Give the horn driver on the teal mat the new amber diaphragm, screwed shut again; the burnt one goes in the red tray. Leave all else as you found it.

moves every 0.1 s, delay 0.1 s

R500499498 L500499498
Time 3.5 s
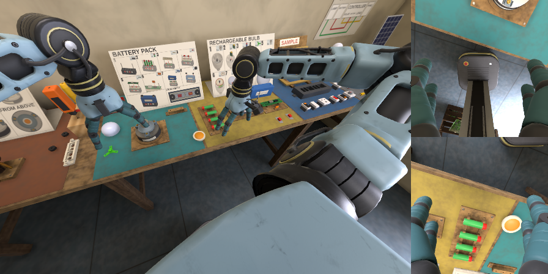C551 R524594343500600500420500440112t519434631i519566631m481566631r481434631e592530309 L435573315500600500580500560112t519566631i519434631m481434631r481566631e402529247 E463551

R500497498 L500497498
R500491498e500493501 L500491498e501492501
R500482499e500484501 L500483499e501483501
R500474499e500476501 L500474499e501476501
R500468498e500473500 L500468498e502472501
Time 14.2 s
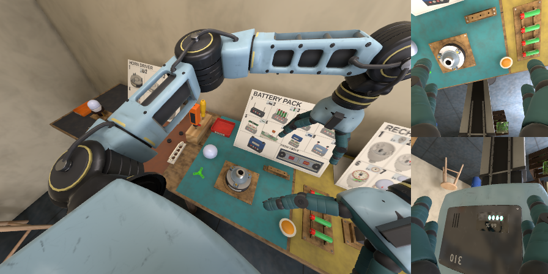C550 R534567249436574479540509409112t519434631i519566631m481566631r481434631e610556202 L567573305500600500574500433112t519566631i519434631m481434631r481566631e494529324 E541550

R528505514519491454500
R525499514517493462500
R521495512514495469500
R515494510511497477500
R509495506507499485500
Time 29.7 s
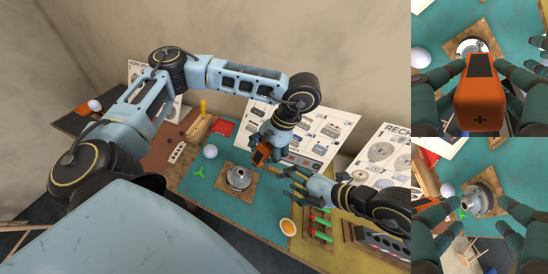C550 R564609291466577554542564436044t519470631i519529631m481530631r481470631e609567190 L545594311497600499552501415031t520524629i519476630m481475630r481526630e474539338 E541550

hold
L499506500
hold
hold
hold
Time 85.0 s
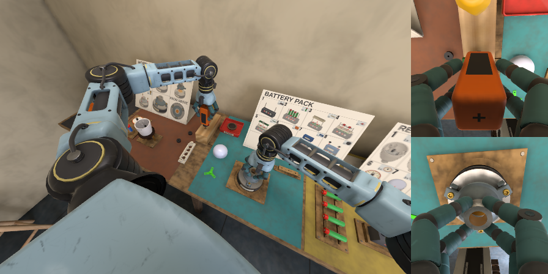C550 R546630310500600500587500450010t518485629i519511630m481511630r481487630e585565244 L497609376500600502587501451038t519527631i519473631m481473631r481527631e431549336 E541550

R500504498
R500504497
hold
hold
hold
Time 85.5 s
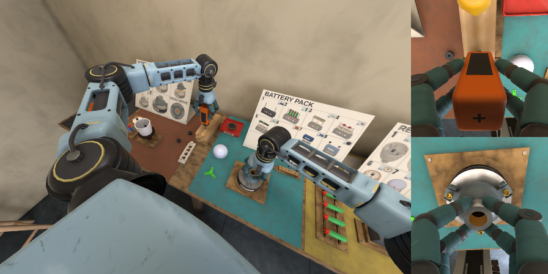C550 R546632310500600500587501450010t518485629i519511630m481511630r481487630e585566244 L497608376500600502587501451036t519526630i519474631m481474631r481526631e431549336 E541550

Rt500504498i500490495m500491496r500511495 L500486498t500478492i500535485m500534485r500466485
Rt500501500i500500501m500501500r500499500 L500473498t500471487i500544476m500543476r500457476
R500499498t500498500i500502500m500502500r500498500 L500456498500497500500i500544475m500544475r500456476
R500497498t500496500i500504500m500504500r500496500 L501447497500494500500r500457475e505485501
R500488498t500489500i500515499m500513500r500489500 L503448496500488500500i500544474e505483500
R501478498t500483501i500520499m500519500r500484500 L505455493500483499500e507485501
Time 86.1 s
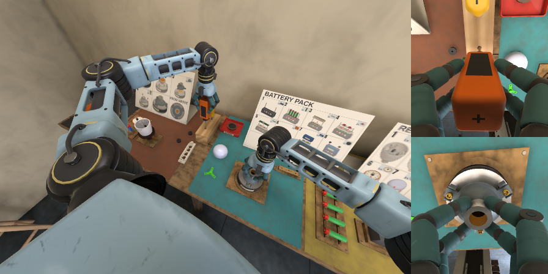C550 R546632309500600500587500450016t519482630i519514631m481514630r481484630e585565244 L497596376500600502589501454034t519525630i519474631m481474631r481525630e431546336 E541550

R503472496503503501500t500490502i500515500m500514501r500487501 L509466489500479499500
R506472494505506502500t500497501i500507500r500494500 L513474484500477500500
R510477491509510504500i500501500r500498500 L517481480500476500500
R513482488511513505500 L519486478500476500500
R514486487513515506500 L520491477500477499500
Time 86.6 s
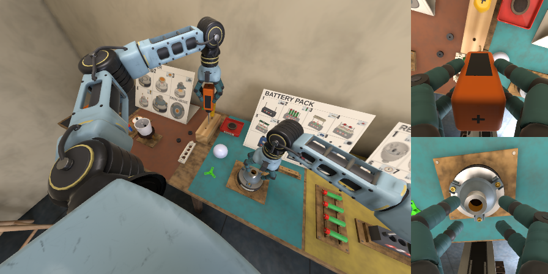C550 R548621308498600506584505445045t519470631i519531631m481530631r481470631e591561240 L501582372500600502598500482034t520525630i519474631m481474631r481525630e434540336 E541550

R514489486513516507500 L520494476500477500500
R514490486513516509500 L520497476500477500500
R514491485513516510500 L521498476500477499500
R515491485513516510500 L521499476500476499500
R515491486513515510500 L521498475500476499500
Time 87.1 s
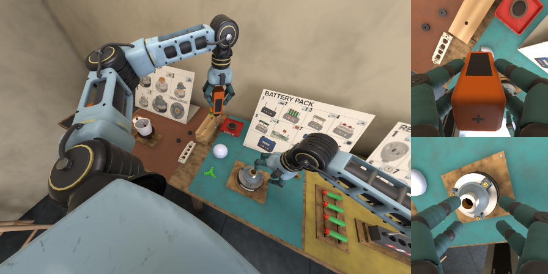C550 R554616304491596527567526430044t519470631i519531631m481530631r481470631e602563225 L510580362500600502599500517034t520525630i519474631m481474631r481525630e438539337 E541550

R515493485512515511500 L520498475500476499500
R515493485512515512500 L520498476499477499500
R515493485512514513500 L520499476499477500500
R515493486512514513500 L521499476499477500500
R517492485511513513500e506501455 L521499476500476500500
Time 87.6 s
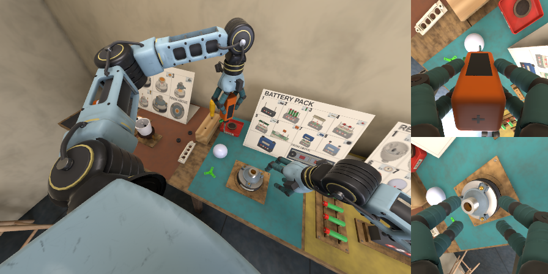C550 R560613299484587547544549425044t519470631i519531631m481530631r481470631e608566207 L518580353500600501587499550034t520525630i519474631m481474631r481525630e444538338 E541550

R517492485510512512500 L520499476500476499500
R517492485507508509500 L520499476500476499500
R515493486504504505500 L520499476500477499500t499472488m501544474
R510495490 L520498477500477500500e520492499
L520499477500477500500
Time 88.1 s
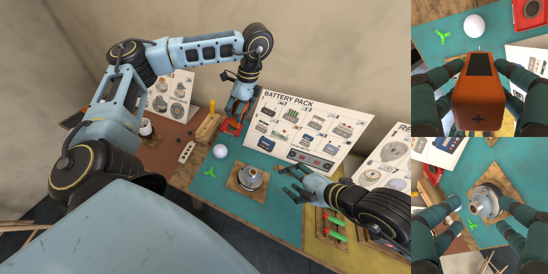C550 R567609293480577560524564427044t519470631i519531631m481530631r481470631e609566190 L527580343500600502564499577034t519525630i519474631m481474631r481525630e451536339 E541550

L520499477499477499500
L520499477499476499500
L520498476500476499500
L519498476500476500500
L519499476500477500500
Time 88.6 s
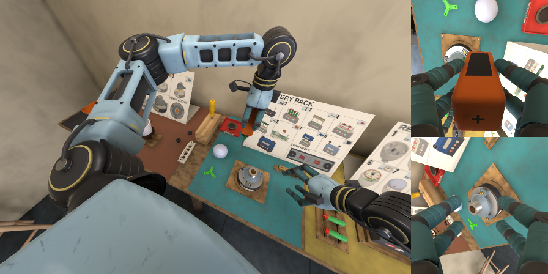C550 R568609292480577561524564427044t519470631i519531631m481530631r481470631e609565188 L536580333500600501533499594034t519525630i519474631m481474631r481525630e460533338 E541550

L520499477499477499500
L520500477499477499500
L520500477500477499500
L519502476500477499500
L520503476500477499500
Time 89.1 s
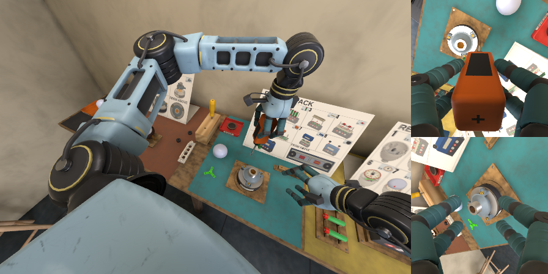C550 R568609292480577561524564427044t519470631i519531631m481530631r481470631e609565188 L545581324500600501499499600034t519525630i519474631m481474631r481525630e470532336 E541550

L523507473499479499500
L524511472499482500500
L520515476500488500500
L513517484
L506512492
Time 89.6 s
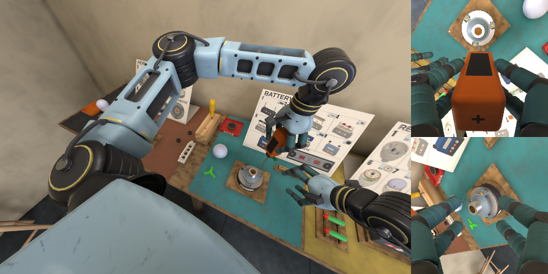C550 R568609292480577561524564427044t519470631i519531631m481530631r481470631e609565188 L555585313499600500470499595034t519525630i519474631m481474631r481525630e481531333 E541550

hold
hold
L498499499
hold
hold
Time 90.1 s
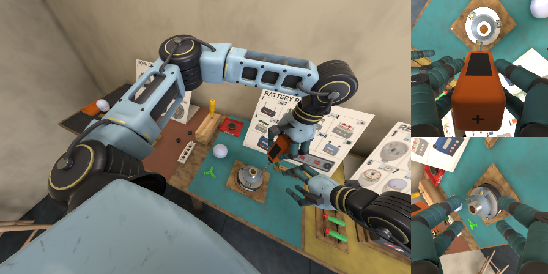C550 R568609292480577561524564427044t519470631i519531631m481530631r481470631e609565188 L556588311500600501469499595034t519525630i519474631m481474631r481525630e483533332 E541550

hold
hold
R498499500 L497499501
hold
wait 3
R496500507 L499498499
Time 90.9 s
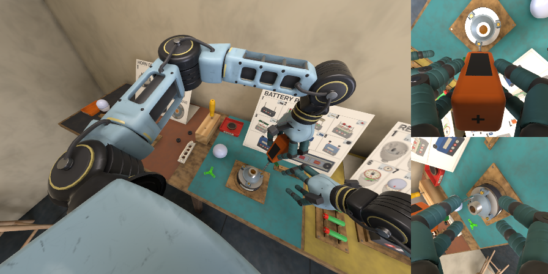C550 R568609292480577561524564427044t519470631i519531631m481530631r481470631e609565188 L556588311500600501469499595034t519525630i519474631m481474631r481525630e482533332 E541550

R493500514 Lt499473489i501544474m501545474r501457476
R492500517
R492499517
R493499514
R494499511
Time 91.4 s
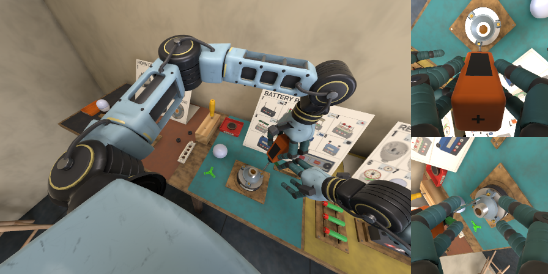C550 R566609298480577560524564427044t519470631i519531631m481530631r481471630e609566194 L556588311500600501469499595034t519525630i519474631m481474631r481525630e482533332 E541550

R496499507r500498501
Rr500498501
hold
hold
R500500497r500497501
R501500494r500496501
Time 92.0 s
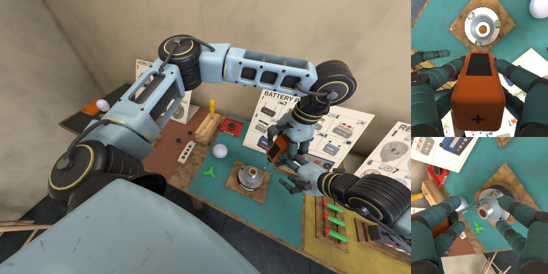C550 R565609300480577561524564427044t519470631i519531631m481530631r481472631e608567198 L556588311500600501469499595034t519525630i519474631m481474631r481525630e483533332 E541550

R502500491r500496501
R502500489r500498500
R502500491r500500499
Rr500501500
Rr500501500
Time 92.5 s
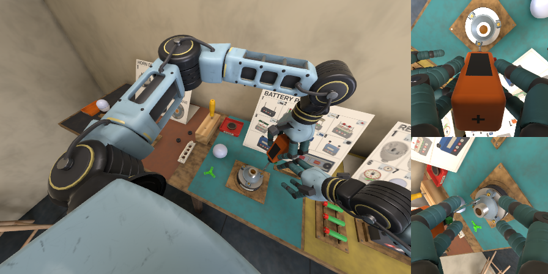C550 R566609297480577561524564427044t519470631i519531631m481530631r481469631e609567194 L556588311500600501469499595034t519525630i519474631m481474631r481525630e482533332 E541550

hold
hold
R499503491 L497506499499500499500
R499509484500499500500t500506500i500495501m500494500r500506500 L497512499499500498500
R492523483500495500500t500503500i500496500m500495499r500505499 L497516499
R484537489499490500500t500513497i500481496m500480495r500520495 L497515498i501544474m501545473r501457475
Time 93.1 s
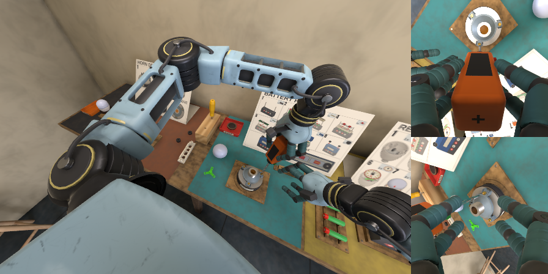C550 R566611294479577561524564427040t519473631i519529631m481528631r481472631e609567192 L556591311501600500469500595034t519525630i519474631m481474631r481525630e482534333 E541550

R477548496499486500500t500505500i500495500m500495500r500505500e495516509 L498512499
R473554503500484500500t500504501i500497501m500497501r500503501e493519518 L498510500
R475553511500485500500t500505499i500491498m500492498r500508498
R478548517501488500500t500518493i500473488m500474488r500526488 L498506500
R485539515501492500500t500505498i500493498m500493498r500507498 L499506500499500500500
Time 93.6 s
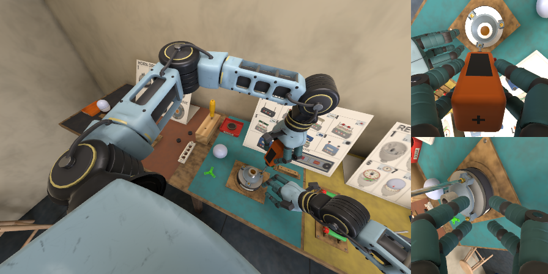C550 R557632295467577555538564433017t519483630i519516629m481515629r481485629e607574196 L556595311502600500469501595034t519525630i519474631m481474631r481525630e482536334 E541550

R492529510t500494503i500509504m500509504r500491504
R497521504i500515506
R499515501 L499506499
R499509500r500495501
Rt500499500m500502500
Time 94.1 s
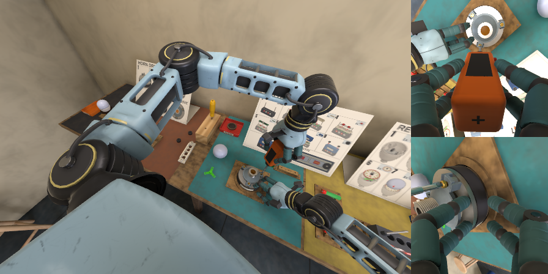C550 R554642298464576554542565436022t519480631i519518631m481518631r481481631e604580202 L556595311502600499469501595034t519525630i519475631m481474631r481525630e482536334 E541550

R499505501
L499506501
hold
Rt500502500
Rr500501501 L499506500
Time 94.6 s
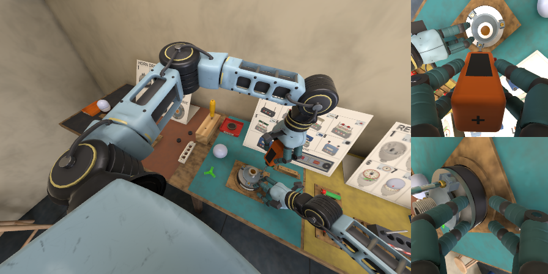C550 R554643298464576555541565437024t519479631i519519631m481519631r481479631e604580202 L556595312502600500469501595034t519525630i519475631m481474631r481525630e482536335 E541550

hold
Rt500503500
L498506500
hold
Rt500503499r500502501
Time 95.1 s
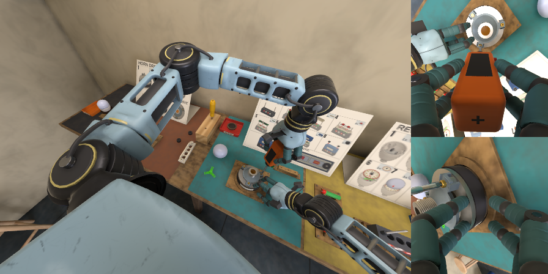C550 R554643298464576555541565437024t519479631i519519631m481519631r481479631e604580202 L556596312502600500469501595034t519525630i519475631m481474631r481525630e482537335 E541550

L499506501
Rt500503499
hold
L499506500
Rt500503500r500502500
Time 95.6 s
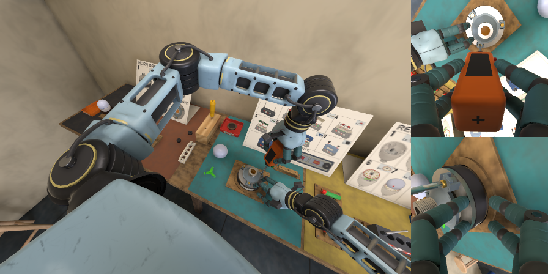C550 R554643298464576555541565437023t519480631i519519631m481519631r481480631e604580202 L556596312502600500469501595034t519525630i519475631m481474631r481525630e482537335 E541550

hold
hold
Rr500503500
Rt500504499
hold
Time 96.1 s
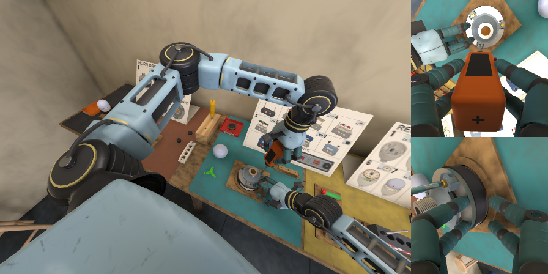C550 R554643298464576555541565437023t519480631i519519631m481519631r481480631e604580202 L556596312502600500469501595034t519525630i519475631m481474631r481525630e482537335 E541550

hold
hold
hold
Rt500503500 Lt499474490i501544474m501542475r501455474
hold
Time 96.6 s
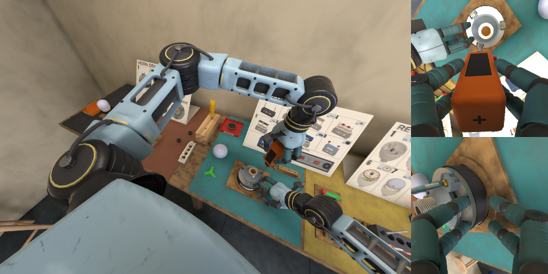C550 R554642298464576555541565437022t519481631i519519631m481519631r481480631e604580201 L556596312502600499467501594034t519525630i519474631m481476630r481527630e482537334 E541550

Rr500503499
hold
Li501544474m501542475r501455475
Rr500504499
hold
hold
